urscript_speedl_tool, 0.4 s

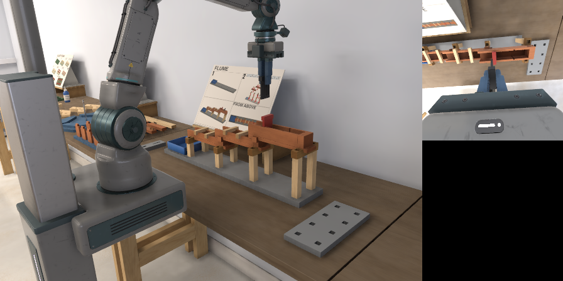R 164 179 1120, -1 100 0, 66 1 -75, 13. Base. Camera 548, -2 32 95, 100 5 0

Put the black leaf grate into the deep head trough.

speedl(in_tool([0.008, 0.181, 0.128, 0.00, 0.00, 0.00]), a=5)
rq_move(241)
set_base([0.000, 0.000, 0.000])
